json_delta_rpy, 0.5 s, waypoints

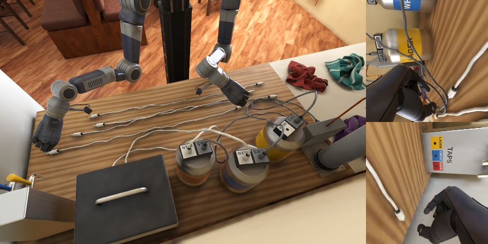R 451 -686 76, 0 -73 -68, 100 -2 2, 12, tips 15 28 124, 16 66 125, 6 44 74, -10 40 66, -22 39 59. L 459 158 71, -7 74 -67, -99 -11 -2, 12, tips 15 -28 124, 15 -66 125, 6 -43 74, -10 -40 66, -22 -39 60. Base. Camera 885 -253 736, -50 15 -85, 28 96 0

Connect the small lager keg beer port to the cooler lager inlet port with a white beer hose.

{"right": {"position": {"x": -0.5, "y": -4.9, "z": -16.2}, "rotation": {"roll": -0.8, "pitch": 0.0, "yaw": -0.2}, "thumb": {"thumb_x": -0.1, "thumb_y": 0.1, "thumb_z": 0.0}, "index": {"index_x": -0.6, "index_y": 0.8, "index_z": 0.1}, "middle": {"middle_x": -0.1, "middle_y": -0.1, "middle_z": -0.4}, "ring": {"ring_x": -0.1, "ring_y": 0.3, "ring_z": -0.3}, "little": {"little_x": 0.2, "little_y": 0.0, "little_z": 0.1}}, "left": {"position": {"x": 0.0, "y": -0.3, "z": -9.5}, "rotation": {"roll": 0.1, "pitch": -0.3, "yaw": 0.5}, "grip": 0.13, "thumb": {"thumb_x": -0.5, "thumb_y": 0.8, "thumb_z": 0.2}, "index": {"index_x": -0.8, "index_y": -0.8, "index_z": 0.1}, "middle": {"middle_x": -0.1, "middle_y": -0.3, "middle_z": 0.3}, "ring": {"ring_x": -0.1, "ring_y": -0.2, "ring_z": -0.4}, "little": {"little_x": 0.3, "little_y": 0.0, "little_z": -0.3}}}
